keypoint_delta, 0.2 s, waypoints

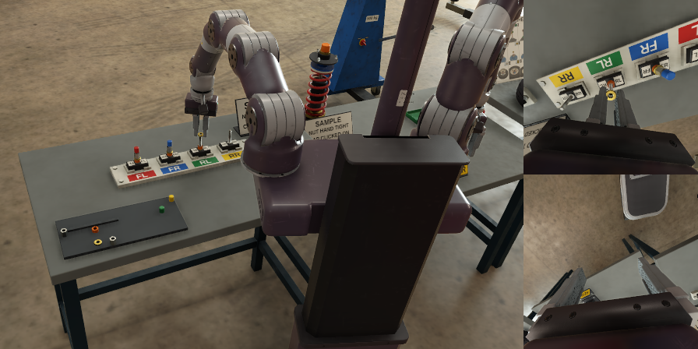R 607 784 1208, 0 100 0, -99 0 -12, 94. L -108 909 1399, 0 100 0, -100 0 5, 18. Base. Camera 1013, 6 60 80, 100 -9 0

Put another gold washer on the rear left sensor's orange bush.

R500500500499500500499500500 L498501500506500500497500500 B500499500
